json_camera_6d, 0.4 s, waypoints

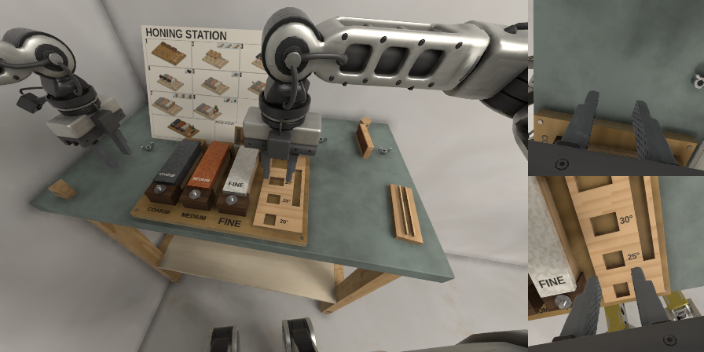R 27 -6 372, -1 66 75, 98 14 -11, 32. L -339 -46 450, 0 67 74, 20 -73 65, 36. Base. Head -5 48. Camera 383, 0 -67 -75
{"right": {"position": [0.027, -0.006, 0.372], "rotation": [0.176, -0.739, 0.650, 0.984, 0.136, -0.112], "gripper": 0.032}, "left": {"position": [-0.339, -0.046, 0.450], "rotation": [-0.981, -0.145, 0.132, 0.196, -0.730, 0.655], "gripper": 0.036}, "base": [0.000, 0.000, 0.000], "head": [-0.087, 0.843]}

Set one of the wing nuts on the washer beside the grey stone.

{"right": {"position": [0.130, -0.036, 0.377], "rotation": [0.176, -0.736, 0.654, 0.984, 0.131, -0.117], "gripper": 0.032}, "left": {"position": [-0.341, -0.091, 0.516], "rotation": [-0.913, 0.305, -0.271, -0.408, -0.680, 0.609], "gripper": 0.027}, "base": [0.000, 0.000, 0.000], "head": [-0.087, 0.843]}
